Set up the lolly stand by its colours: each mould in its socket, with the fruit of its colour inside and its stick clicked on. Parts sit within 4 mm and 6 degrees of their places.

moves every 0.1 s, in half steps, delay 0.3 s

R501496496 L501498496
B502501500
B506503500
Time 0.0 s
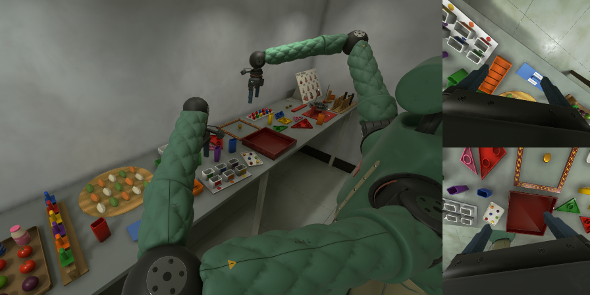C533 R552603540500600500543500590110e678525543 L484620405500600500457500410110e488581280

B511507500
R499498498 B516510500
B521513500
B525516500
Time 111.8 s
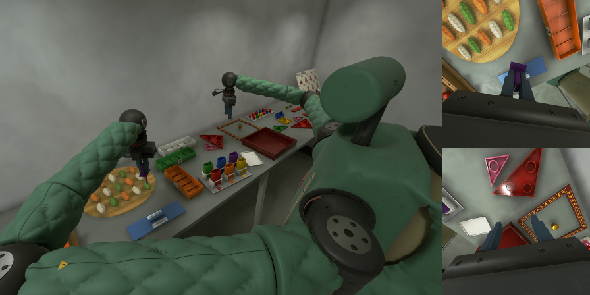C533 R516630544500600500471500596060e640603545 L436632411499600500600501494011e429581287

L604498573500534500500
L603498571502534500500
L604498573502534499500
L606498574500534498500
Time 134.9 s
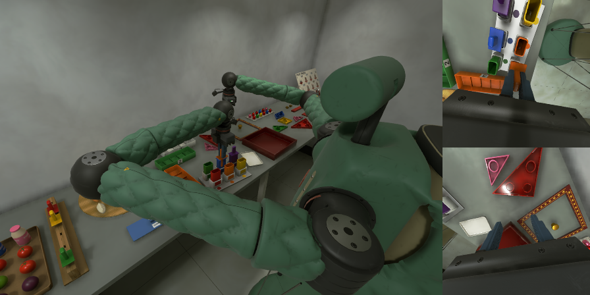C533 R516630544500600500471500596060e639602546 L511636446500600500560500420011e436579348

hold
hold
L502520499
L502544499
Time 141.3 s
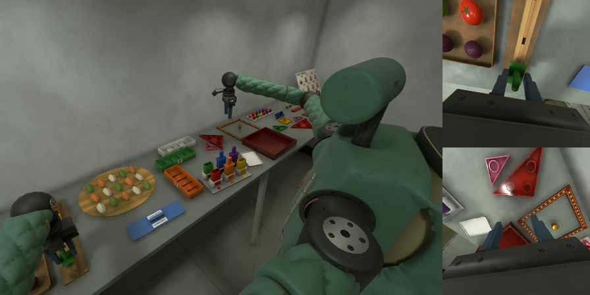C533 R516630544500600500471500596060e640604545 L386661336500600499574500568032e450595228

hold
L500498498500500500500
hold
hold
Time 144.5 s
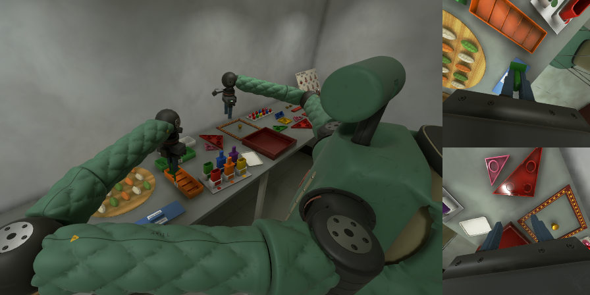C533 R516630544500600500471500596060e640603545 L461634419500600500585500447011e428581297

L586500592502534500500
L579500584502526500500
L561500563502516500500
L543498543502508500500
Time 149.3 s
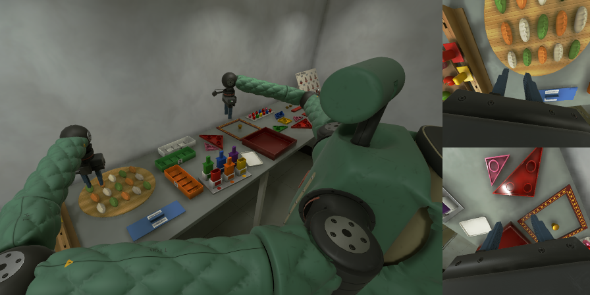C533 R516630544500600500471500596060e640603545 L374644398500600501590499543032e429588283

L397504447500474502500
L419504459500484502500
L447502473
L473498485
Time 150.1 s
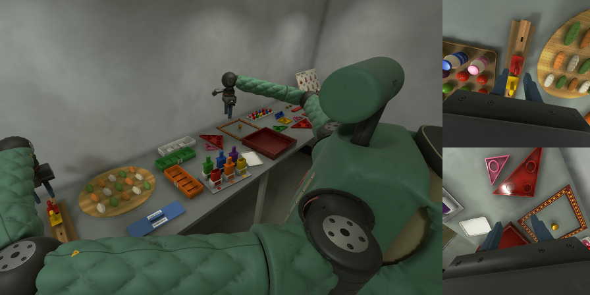C533 R516630544500600500471500596060e640603545 L342647383501600500574499567032e428590288

L502542499
L502552499500498500500
L500548498
L502540499
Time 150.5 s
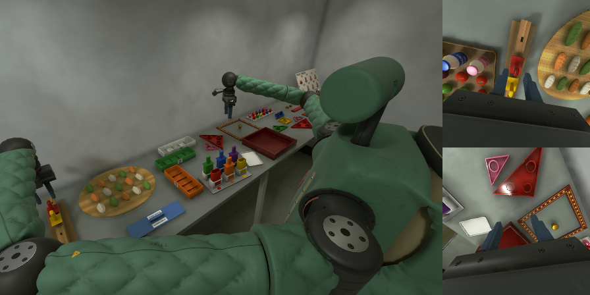C533 R516630544500600500471500596060e640603545 L343651383500600500574500568032e428592288

L502526499
L502510499e499508520
Le497500524
hold
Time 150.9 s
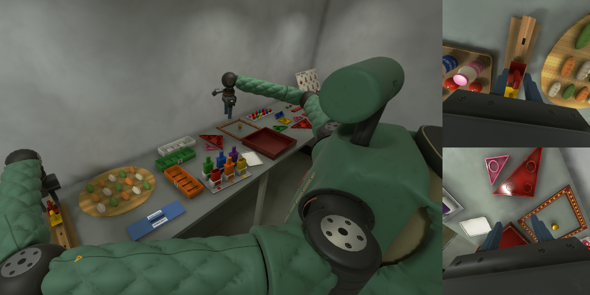C533 R516630544500600500471500596060e640603545 L343660383500600500573500568032e428596289

hold
L501498496500500500475
L501498496
hold
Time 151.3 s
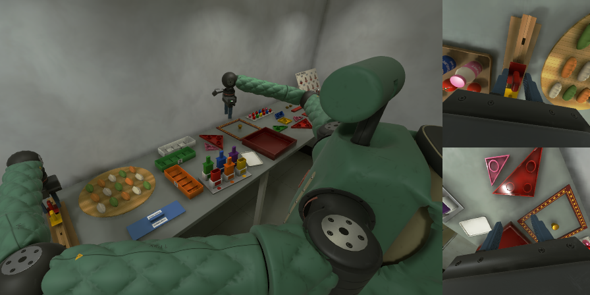C533 R516630544500600500471500596060e640603545 L343661384500600500573500568032e428595289

hold
hold
hold
L500496498500500500495
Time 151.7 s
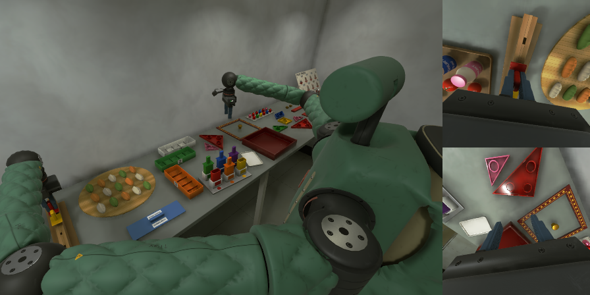C533 R516630544500600500471500596060e640603545 L343660383500600500573500568011e428595289

L500474498
L502446499
L506410499
L514388501500504500500
L539388511500512500500
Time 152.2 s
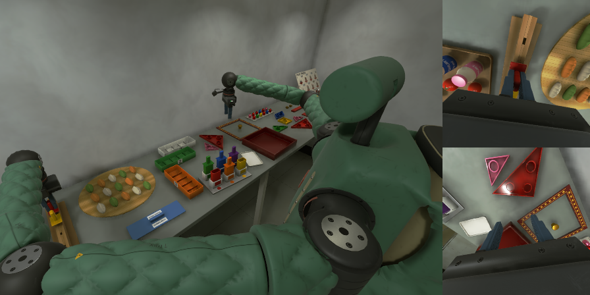C533 R516630544500600500471500596060e640603545 L342657384500600500573500568011e428593289

L567412522500522500500
L596446530500530500500
L611482534500536498500
L616500539500538498500
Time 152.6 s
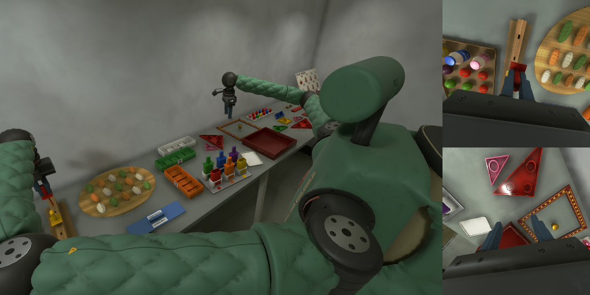C533 R516630544500600500471500596060e640603545 L346638385500600500576501565011e429585287

L622502541500540498500
L620504540500540498500
L620504540500540498500e498504510
L624504541500540498500e495504519
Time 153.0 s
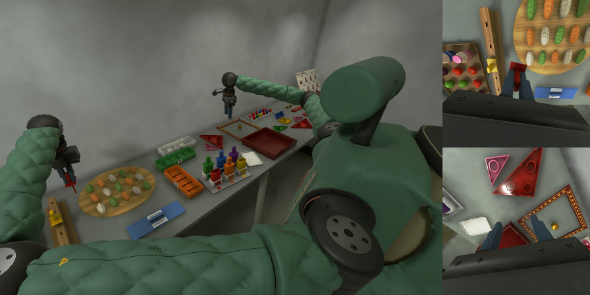C533 R516630544500600500471500596060e640603545 L372631394499600500592501540011e430582280

L620502540500538498500e495506521
L622506541500540498500e495504532
L620502540500540498500
L622502541500540498500
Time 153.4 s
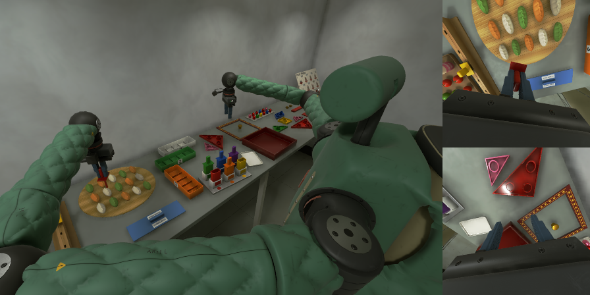C533 R516630544500600500471500596060e640602545 L398632402499600500599501512011e430582280

L620500540500540498500
L624504541500540498500
L620502540500540498500
L616502539500538498500e493502564
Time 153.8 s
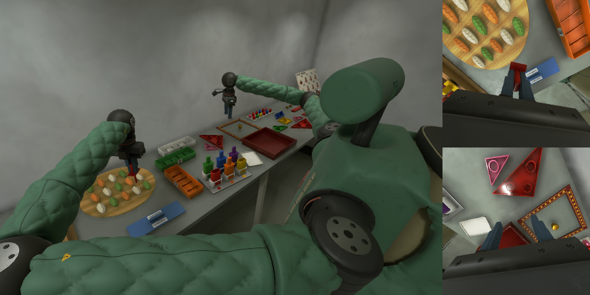C533 R516630544500600500471500596060e640604545 L424633411499600500598501482011e429582286

L622502541500540498500e494496569
L618500540500538500500e496500577
L620502540500540500500e498508582
L620502540500540498500e501506586
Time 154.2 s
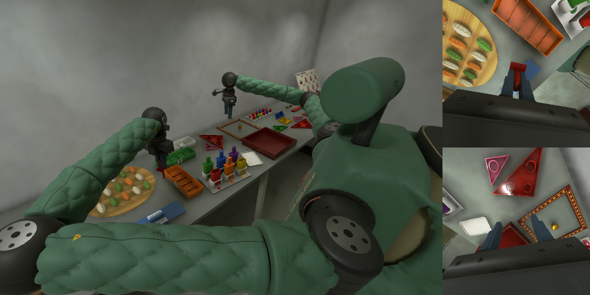C533 R516630544500600500471500596060e640603545 L450634421500600500589500453011e428581298

L620500538500538498500
L619500538502532500500
L611500536502524500500
L586500528500512498500
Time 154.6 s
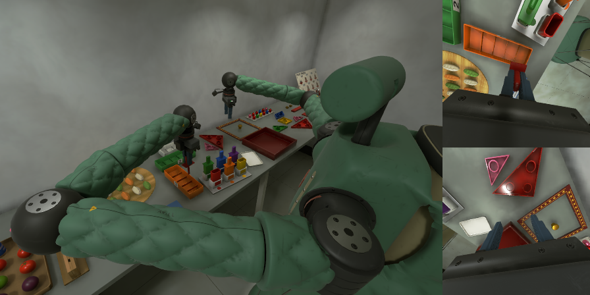C533 R516630544500600500471500596060e640603545 L473635428500600500573500432011e428581311

L559500518500506498500
L529498507
L509496498500500500500
hold
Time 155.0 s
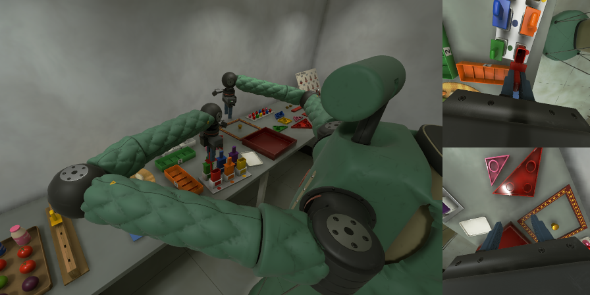C533 R516630544500600500471500596060e639603545 L496636436500600500560500420011e431581329

L500498498
hold
hold
L500520498
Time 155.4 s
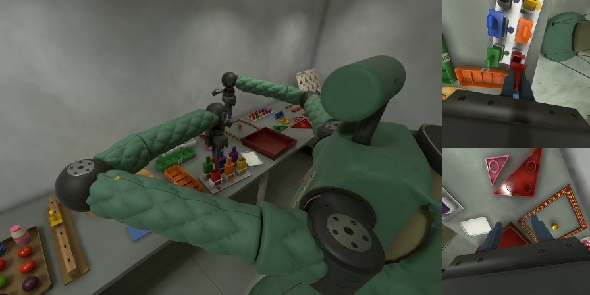C533 R516630544500600500471500596060e639603545 L500636437500600500559500419011e431581332

L500544498
L500556498
L500552498
L502542499
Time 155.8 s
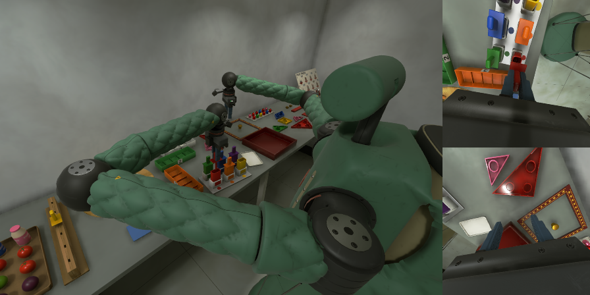C533 R516630544500600500471500596060e639603545 L500639438500600500559500419011e431584332

L502530499
L501522496e501510504
Re487506501 L501518496e500510502
L502512499
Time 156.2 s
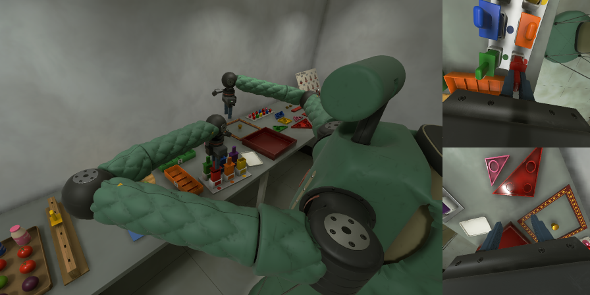C533 R516630544500600500471500596060e639603545 L500650438500600500559500419011e431590333

L502512499
hold
hold
L502506499500500498521
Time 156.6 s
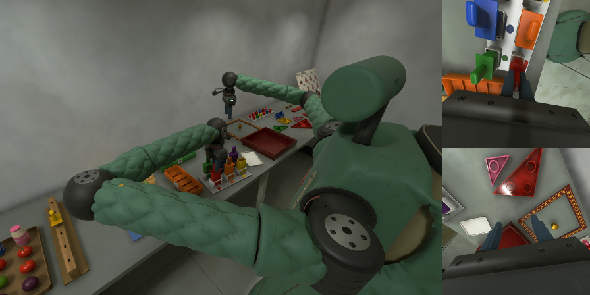C533 R516630544500600500471500596060e639603545 L500652438499600500559500419011e431589333

L502500499
hold
L501494496
L501470496
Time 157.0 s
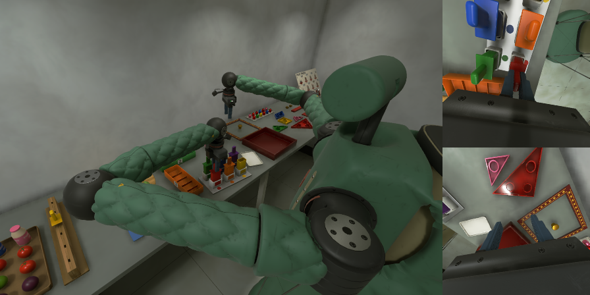C533 R516630544500600500471500596060e639603546 L500652438500600500559500419016e431589333

L497440495
L480416487502494500500
L458412476500486500500
L427436462500476500500
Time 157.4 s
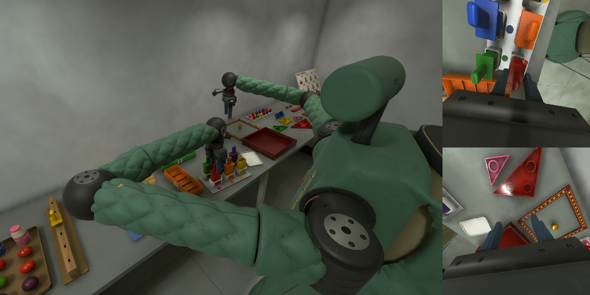C533 R516630544500600500471500596060e639603545 L500648438500600500559500419032e431586332

L401472450500468500500
L386498443500462500500e491506406
L386508445500460500500e494510410
L391510448500460500500e498514421
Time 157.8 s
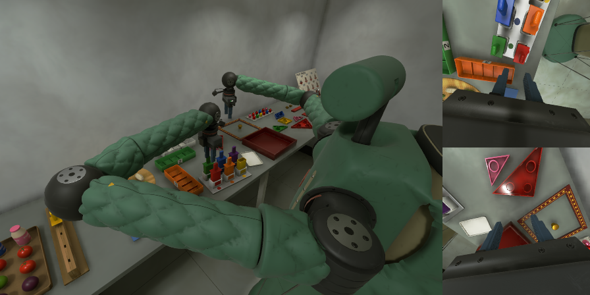C533 R516630544500600500471500596060e639603545 L488634432500600500569500428032e429580317

L387508445500458502500e500514420
L389508446500460502500e503512427
L387508445500460500500
L386510445500458500500
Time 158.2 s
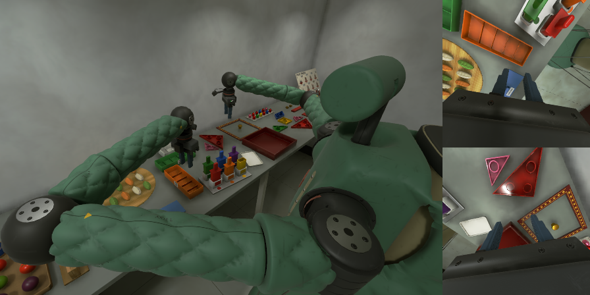C533 R516630544500600500471500596060e640603545 L463635421501600501588500452032e428582297

L389510446500460502500
L391510446500460502500
L387510445500460502500
L387510445500460500500e506510464
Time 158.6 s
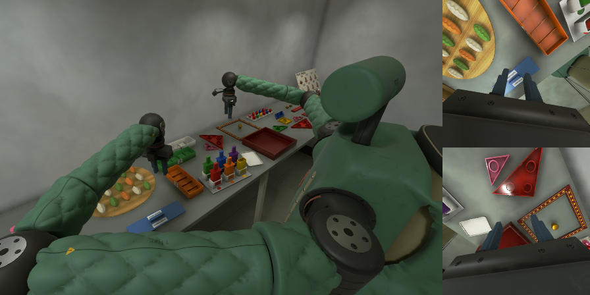C533 R516630544500600500471500596060e640603545 L438638410501600501598499481032e430584282

L389508446502460500500e505504477
L388508443500460502500
L389510446500460502500
L389508448500460502500
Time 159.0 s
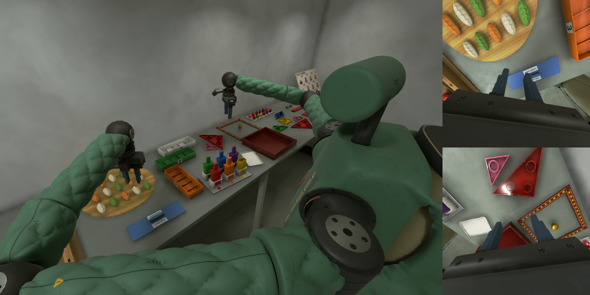C533 R516630544500600500471500596060e640603545 L413640398501600501599499511032e431586271

L389510446500460500500
L387508445500460500500
L387508445501460502500
L393508448501468502500e493504523
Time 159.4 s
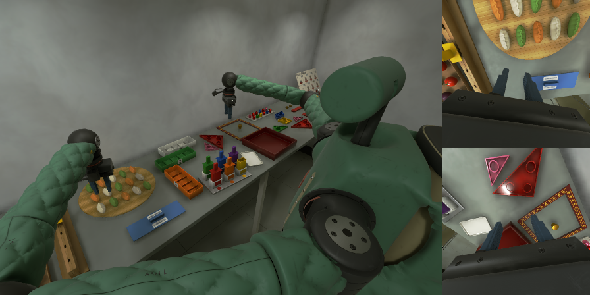C533 R516630544500600500471500596060e640603545 L388643387500600500591500541032e432588267

L399508450500476502500
L420504463500486502500
L444504475500494502500
L474500488
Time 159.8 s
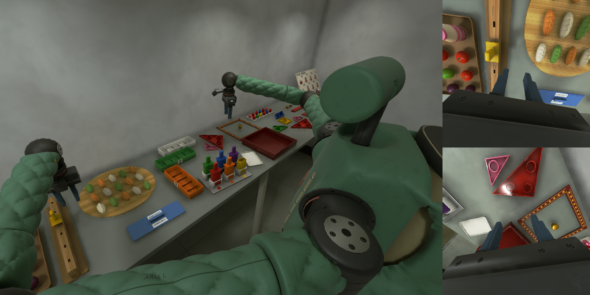C533 R516630544500600500471500596060e640603545 L364646376501600501577499564032e432589268

hold
hold
hold
L502518499
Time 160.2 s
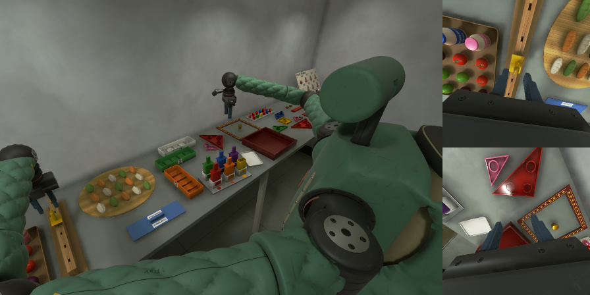C533 R516630544500600500471500596060e640603545 L353647371500600500574500567032e432589270

L502540500
L502552500
L500548498500498500500
L502538499
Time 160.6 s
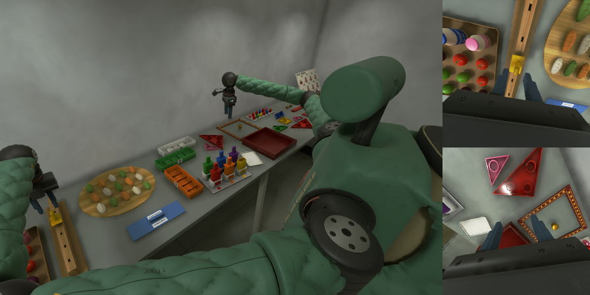C533 R516630544500600500471500596060e640603545 L354648371500600500574500567032e431590270

L503524497500500500500
L502510499
L500502498
hold
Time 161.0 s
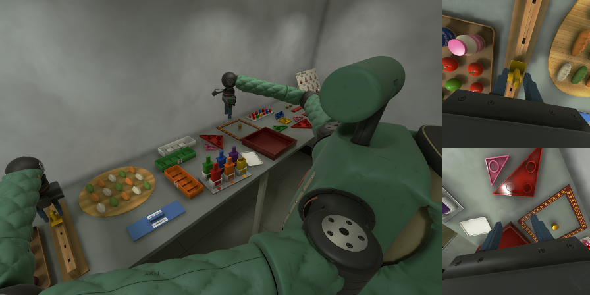C533 R516630544500600500471500596060e640603545 L354660372500600500574500568032e431595271

hold
L501498496500500500475
hold
hold
L502496499
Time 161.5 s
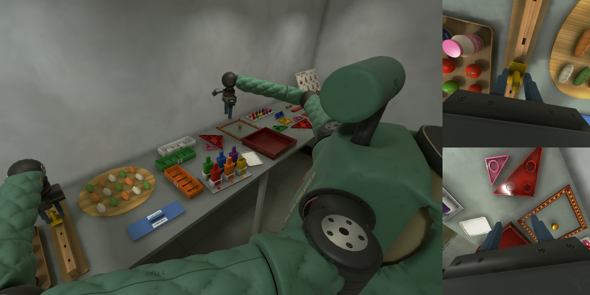C533 R516630544500600500471500596060e640603545 L354661372500600500574500568032e431595271

hold
hold
L500494498
L500474498500500500495
